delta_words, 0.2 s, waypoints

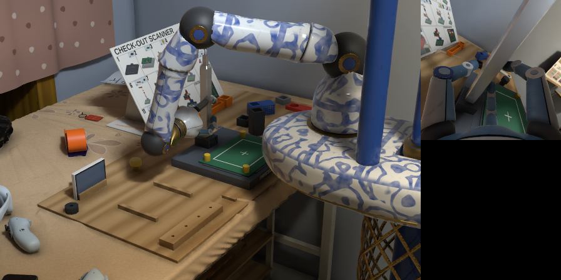R -14 685 1691, 51 0 86, 86 -1 -51, 48, tips 0 -34 147, 26 17 146, -26 17 146. Base. Camera 829, 0 42 91, 100 1 0

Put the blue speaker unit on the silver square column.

R left 1 up 2 near 4 open 2t500500500i501500500m499500500 B500500500
